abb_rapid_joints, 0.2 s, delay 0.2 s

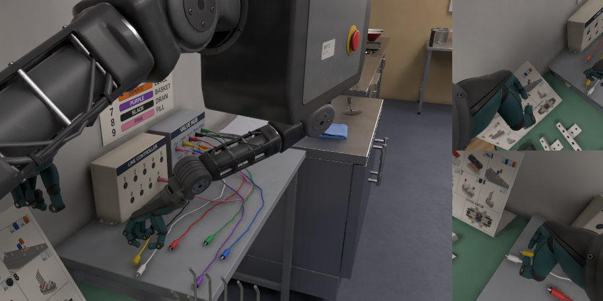R joints 8 26 -65 98 -6 -44 65, 334 30 49, -9 28 -96, 96 27 -1, 10, tips 17 29 107, 18 65 108, 6 43 74, -10 40 66. L joints -8 69 -23 142 33 -75 58, 334 258 266, -21 0 -98, -98 1 21, 8, tips 17 -30 107, 18 -64 108, 6 -44 74, -10 -40 66. Torso joints 630. Base. Camera -306 647 672, 50 -77 -39, -84 -55 0
T_ROB_R: MoveAbsJ [7.5,25.8,-65.4,98.3,-6.0,-43.7,65.4], vmax, fine, tool0;
T_ROB_R: g_MoveTo 10.5;
T_ROB_R: Set_thumb [17.1,28.8,106.7];
T_ROB_R: Set_index [17.6,65.3,108.1];
T_ROB_R: Set_middle [6.4,43.2,73.8];
T_ROB_R: Set_ring [-10.2,40.2,65.9];
T_ROB_L: MoveAbsJ [-7.6,69.3,-22.6,141.7,33.0,-74.6,57.7], vmax, fine, tool0;
T_ROB_L: g_MoveTo 8.5;
T_ROB_L: Set_thumb [17.5,-30.2,106.8];
T_ROB_L: Set_index [17.6,-63.8,107.8];
T_ROB_L: Set_middle [6.2,-43.5,74.0];
T_ROB_L: Set_ring [-10.0,-40.3,66.2];
Set_torso [629.7];
Set_base [0.0,0.0,0.0];

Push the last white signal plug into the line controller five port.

T_ROB_R: MoveAbsJ [8.6,26.0,-66.3,96.5,-4.3,-40.8,63.8], vmax, fine, tool0;
T_ROB_R: g_MoveTo 10.6;
T_ROB_R: Set_thumb [17.2,28.6,106.7];
T_ROB_R: Set_ring [-10.2,40.0,65.7];
T_ROB_L: MoveAbsJ [-7.7,69.4,-22.6,141.7,33.1,-74.5,57.7], vmax, fine, tool0;
T_ROB_L: g_MoveTo 8.8;
T_ROB_L: Set_thumb [17.5,-29.4,106.9];
T_ROB_L: Set_index [17.5,-63.8,107.6];
T_ROB_L: Set_middle [6.1,-43.8,73.7];
T_ROB_L: Set_ring [-10.0,-40.0,66.3];
